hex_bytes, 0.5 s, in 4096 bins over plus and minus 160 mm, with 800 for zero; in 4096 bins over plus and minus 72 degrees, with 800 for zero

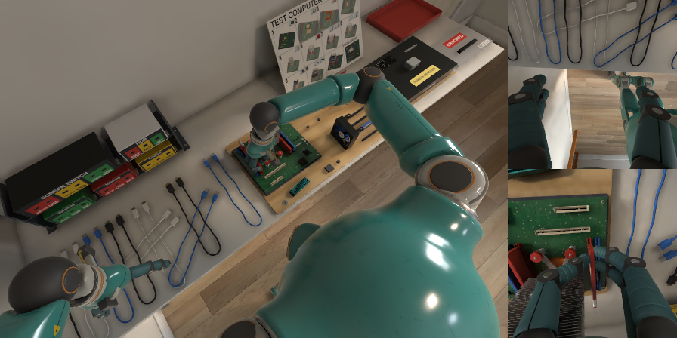R -20 720 361, -9 100 -4, -81 -9 -58, 2, tips 0 -10 145, 12 9 147, -12 9 146. L -290 578 1, 0 100 0, 81 0 58, 126, tips 0 75 145, 12 -74 147, -12 -74 147. Base. Camera 795, -5 90 43, 100 5 0

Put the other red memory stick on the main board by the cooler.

7F97ED85D7C07F07FFFFF800800800800800800800800800800800800800800800000800800800800800800800800800800800800
